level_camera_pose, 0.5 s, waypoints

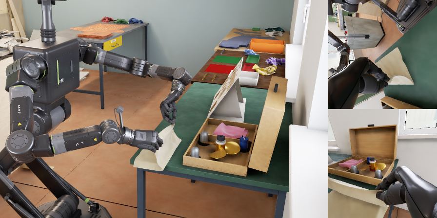R -16 660 1320, 38 70 60, 92 -28 -27, 0, tips 15 37 126, 25 47 125, 8 48 126, -10 43 56, -22 42 51. L 53 659 1556, 29 75 -60, 96 -21 19, 0, tips 15 -43 125, 26 -49 125, 8 -50 126, -10 -43 56, -22 -42 51. Base. Camera 1556, 1 36 93, 100 -2 0
R496665580538570560592472473000t500500500i500500500m500500500r500500500l500500500 L513665639529575440596479519000t500500500i500500500m500500500r500500500l500500500 B500500500

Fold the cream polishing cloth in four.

R493667581542570558591467474000t502522492i496492497m497490495l501500500 L511667640528575440596479518000t502481492i495510495m497509494l501501501
